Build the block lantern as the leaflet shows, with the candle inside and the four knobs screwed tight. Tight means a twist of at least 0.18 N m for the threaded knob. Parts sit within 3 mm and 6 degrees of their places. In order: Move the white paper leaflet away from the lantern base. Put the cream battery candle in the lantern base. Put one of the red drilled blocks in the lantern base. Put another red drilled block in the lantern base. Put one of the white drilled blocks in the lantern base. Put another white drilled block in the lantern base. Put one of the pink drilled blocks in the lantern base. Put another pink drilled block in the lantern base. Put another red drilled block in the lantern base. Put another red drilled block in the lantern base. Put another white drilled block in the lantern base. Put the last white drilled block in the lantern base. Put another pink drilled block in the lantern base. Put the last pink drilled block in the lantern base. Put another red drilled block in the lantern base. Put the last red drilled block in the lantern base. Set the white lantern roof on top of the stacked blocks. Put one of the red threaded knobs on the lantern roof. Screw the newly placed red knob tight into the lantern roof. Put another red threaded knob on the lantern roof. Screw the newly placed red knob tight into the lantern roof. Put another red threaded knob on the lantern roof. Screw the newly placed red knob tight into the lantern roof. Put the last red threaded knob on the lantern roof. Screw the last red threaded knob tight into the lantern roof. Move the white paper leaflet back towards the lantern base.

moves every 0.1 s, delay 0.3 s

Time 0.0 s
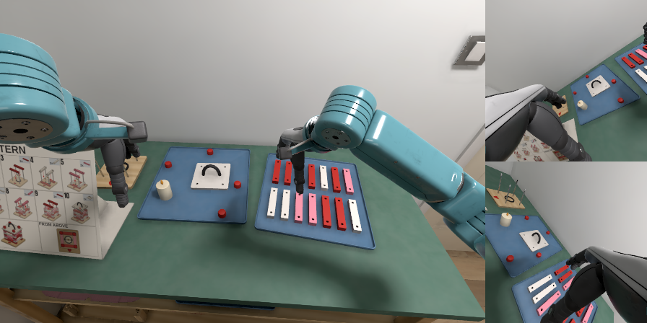C541 R528592349500600500477500597096t515488623i521606624m504606625e596575302 L452570323500600500523500403096t515512623i521394624m504394625e391537271 E488541

hold
B501503498
B505510494
B510520489
B516531484
B520539479
B524546475
B527551472
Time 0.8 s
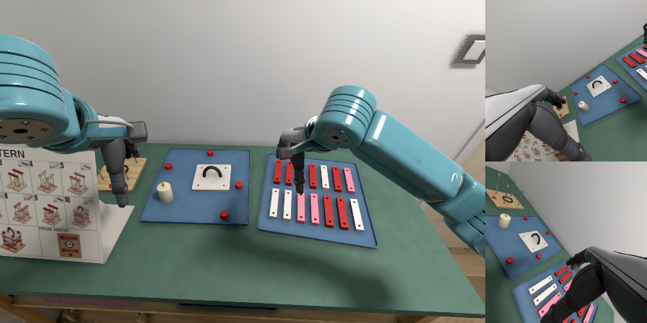C541 R528592349500600500477500597096t515488623i521606624m504606625e596575302 L452569323500600500523500403096t515512623i521394624m504394625e392537270 E488541

B529555470
B530557469
B530558469
B529556470
B527552472
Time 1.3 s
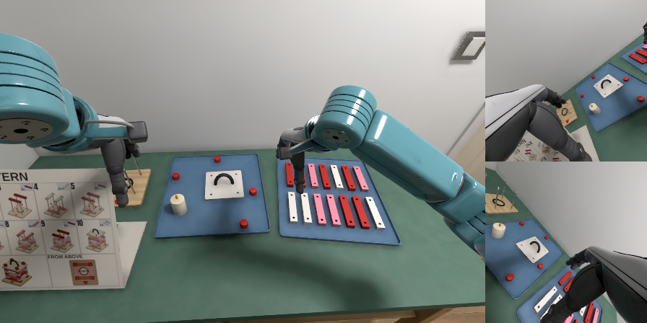C541 R528592349500600500477500597096t515488623i521606624m504606625e595575302 L452570323500600500523500403096t515512623i521394624m504394625e391537271 E488541

B524546474
B521540478
B517532482
B512523487
B506513493
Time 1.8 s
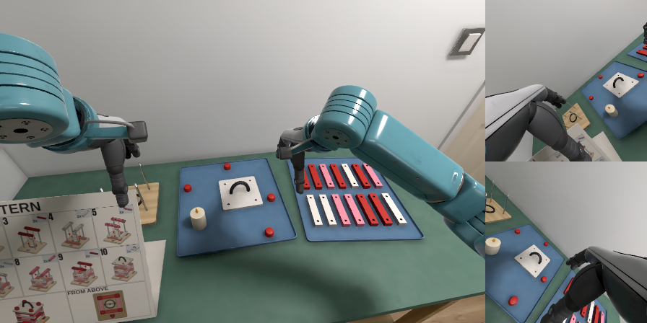C541 R528592349500600500477500597096t515488623i521606624m504606625e596575302 L452570323500600500523500403096t515512623i521394624m504394625e391537271 E488541

hold
hold
hold
hold
hold
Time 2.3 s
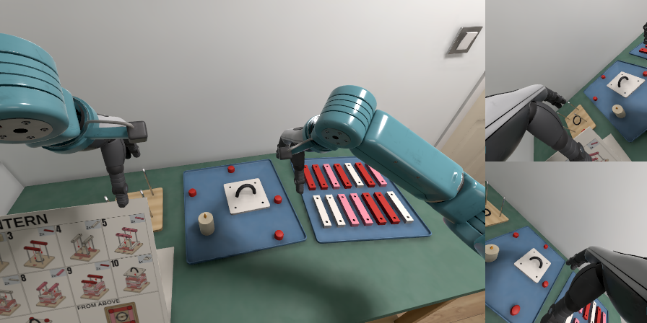C541 R528592349500600500477500597096t515488623i521606624m504606625e596575302 L452570323500600500523500403096t515512623i521394624m504394625e391537271 E488541

hold
hold
E505500
E524501
E555503
E589505
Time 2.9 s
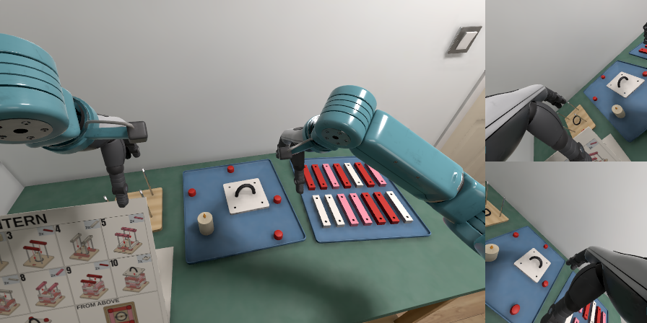C541 R528592349500600500477500597096t515488623i521606624m504606625e595575302 L452570323500600500523500403096t515512623i521394624m504394625e391537271 E488541

E616507
E632508
E633508
E620507
E594505
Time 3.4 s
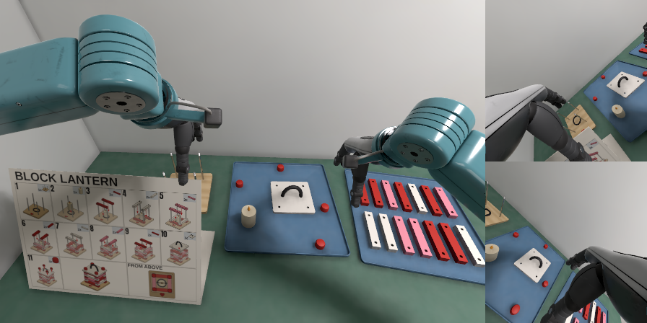C542 R565591335500600500510500600096t515488623i521606624m504606625e614574268 L484569334500600500490500400096t515512623i521394624m504394625e410536304 E506542

E558503
hold
hold
hold
hold
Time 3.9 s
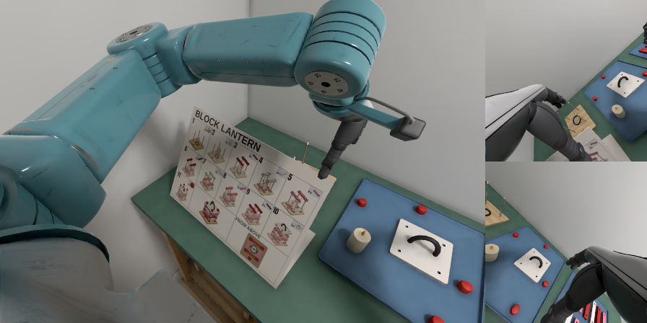C544 R612591282500600500564500577096t515488623i521606624m504606625e616574199 L546569327500600500436500423096t515512623i521394624m504394625e468536344 E541544

hold
hold
L491501511499500501500t500498501i500502501m500502500
L481502522497501503500t500493501i500507501m500508500
L471502533495501504500t500489501i500511501m500512500
L467502539495501505500t500488500i500513500m500512500
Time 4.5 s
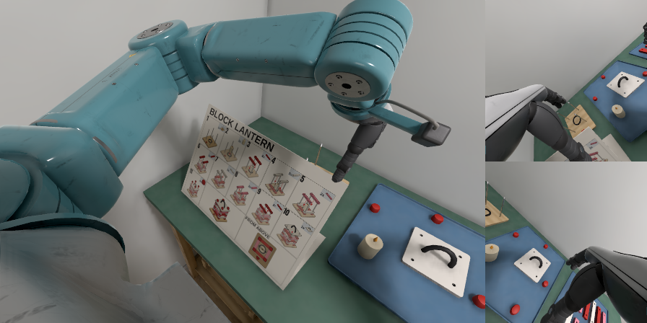C544 R614591278500600500567500574096t515488623i521606624m504606625e614574195 L549569325500600500433500426096t515512623i521394624m504394625e472536345 E543544

L465503542494501506500t500488500i500511500m500512500
L464503542494502506500t500488500i500511500m500512500
L464503542495502505500t500486500i500512500m500512500
L465504540495501505500t500493500i500507500e469500495
L469511533496501505500t500492500i500504500m500502500e476501495
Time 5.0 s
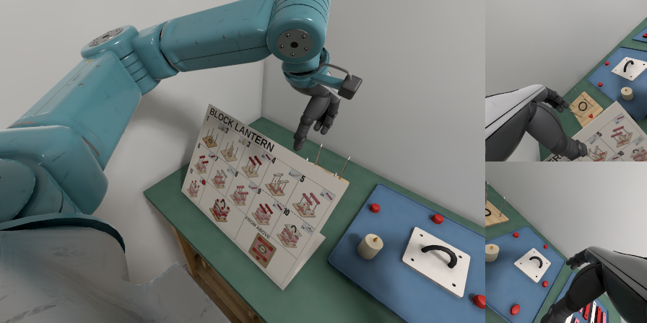C544 R614590278500600500567500574096t515488623i521606624m504606625e615574195 L534570342492599492432489427074t516498624i521409625m504408625e453538347 E543544

L476517524497501504500t499500500i500502500m500502500e479502495
L484522512498500502500t500497500i500504500m500504500e485506496
L492520502t500493499i500506499
L497513498t501480497i500513498m500507499
Lt500499500i500501500m500501500
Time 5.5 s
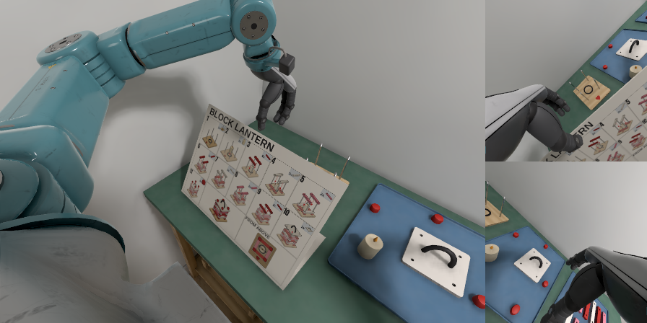C544 R614591278500600500567500574096t515488623i521606624m504606625e614574195 L517575360484597483432477431051t515485624i521420625m504419625e437539344 E543544

Lt500505501i500497501
hold
hold
Li500499500
hold
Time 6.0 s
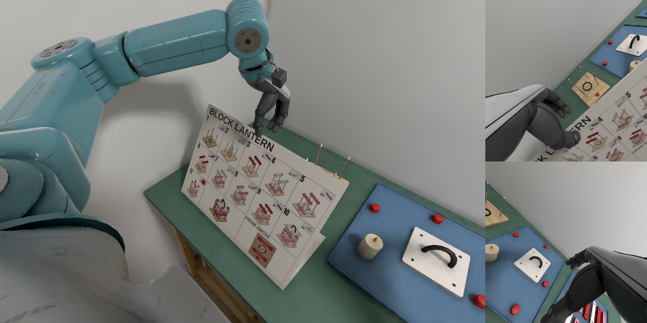C544 R614590278500600500567500574096t515488623i521606624m504606625e614574195 L514580360483597483432476431041t515480624i521425625m504424625e434541343 E543544

hold
L498507498t500494500i500505500m500505500
L495514496
L494517494i500505500m500505500
L494516493m500501500
L494515494t501488497i500508498m500504499
L494514495t500497500i500502500m500501500
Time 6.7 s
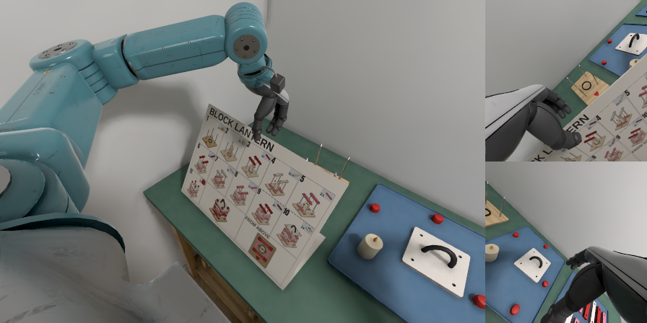C544 R614590278500600500567500574096t515488623i521606624m504606625e614574195 L514583359483597483432476431038t515479625i521427626m504427625e433542343 E543544

L497509497t500489498i500507499m500504499
Lt499504501i500497501m500500501
L500500500
Lt500502501i500501501m500501501
Lt500497501i500504500m500505500
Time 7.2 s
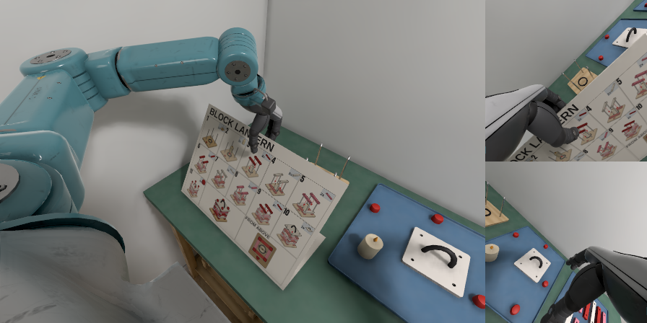C544 R614590278500600500567500574096t515488623i521606624m504606625e615574195 L511590356483597483432476431025t516471624i521433625m504430625e430544341 E543544

Li500506500m500506500
Lt500495500i500506500m500506500
Lt500494500i500505500m500506500
Li500501500m500506500
Lt500495500m500506500
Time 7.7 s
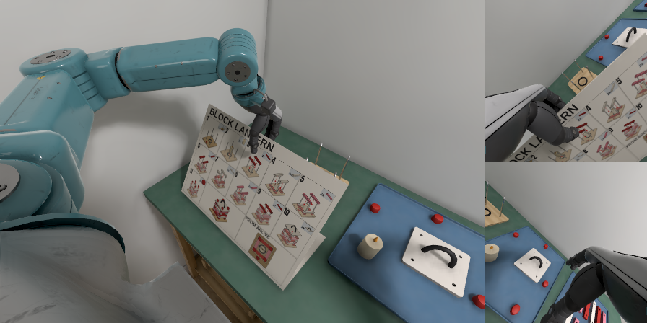C544 R614590278500600500567500574096t515488623i521606624m504606625e614574195 L511590356483597483432476431021t515471625i521436625m504434626e429544341 E543544

Lt500495500m500501500
Lt500495500m500500499
Lt500495500
Li500502500m500502499
Lt500493497i500506498m500505498
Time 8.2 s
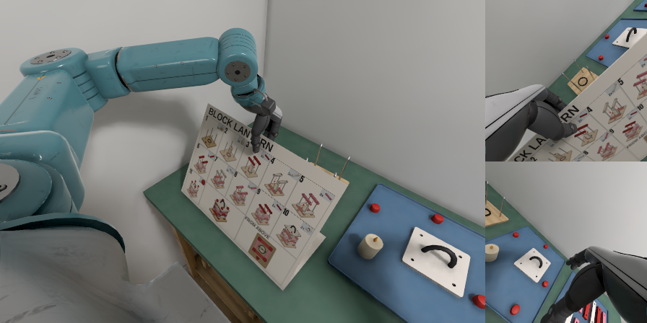C544 R614590278500600500567500574096t515488623i521606624m504606625e614574195 L511590356483597483432476431010t515464625i521438626m504441626e429544341 E543544

Lt502484493i499512496m500509497
Lt503476488i499517493m500511496
Lt503476487i499516493m500510495
Li499516493m501511495
Lt503477488
